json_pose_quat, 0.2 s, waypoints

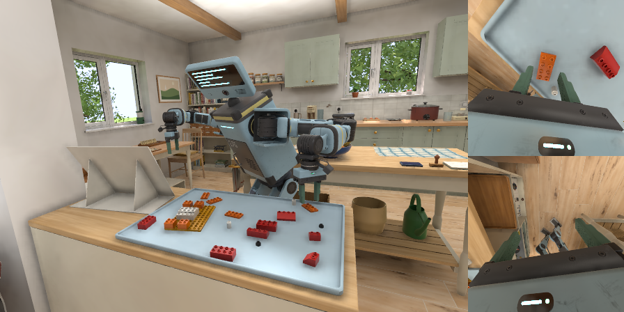R 408 -321 144, -1 0 -100, -57 -82 1, 110. L 97 565 46, 0 0 -100, 98 -17 0, 50. Base. Camera 712 1222 407, -42 -89 -21, -90 44 -5
{"right": {"position": [0.408, -0.321, 0.144], "rotation": [0.003, 0.954, -0.301, -0.004], "gripper": 0.110}, "left": {"position": [0.097, 0.565, 0.046], "rotation": [0.002, -0.766, -0.643, 0.002], "gripper": 0.050}, "base": [0.000, 0.000, 0.000]}

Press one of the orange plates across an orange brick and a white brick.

{"left": {"position": [0.097, 0.565, 0.036], "rotation": [-0.001, -0.763, -0.646, -0.002]}}
